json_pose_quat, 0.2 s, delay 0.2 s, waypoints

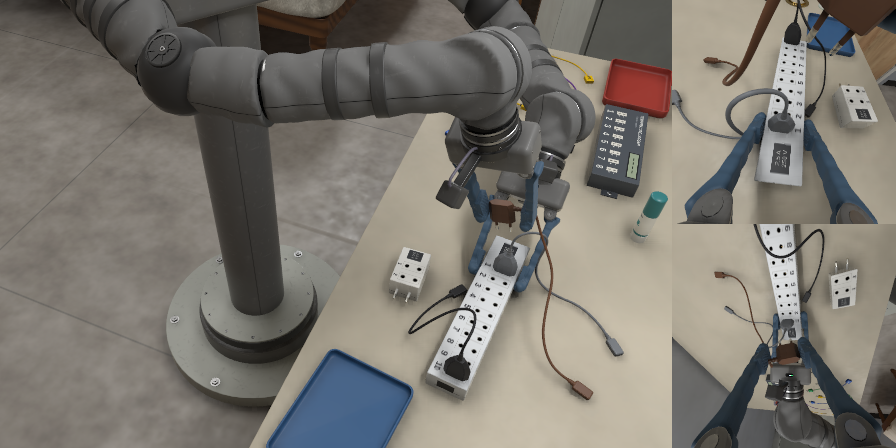R 631 143 172, 4 33 -94, -84 -50 -22, 44. L 628 172 22, 39 -64 -67, -86 -52 0, 55. Camera 1015 -341 762, -59 35 -73, 50 86 0
{"right": {"position": [0.631, 0.143, 0.172], "rotation": [0.159, -0.865, 0.472, 0.063], "gripper": 0.044}, "left": {"position": [0.628, 0.172, 0.022], "rotation": [0.200, 0.795, -0.450, 0.355], "gripper": 0.055}}

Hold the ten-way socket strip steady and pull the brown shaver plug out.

{"right": {"position": [0.630, 0.144, 0.172], "rotation": [0.157, -0.866, 0.472, 0.058], "gripper": 0.034}, "left": {"position": [0.627, 0.172, 0.022], "rotation": [0.199, 0.794, -0.449, 0.358], "gripper": 0.045}}
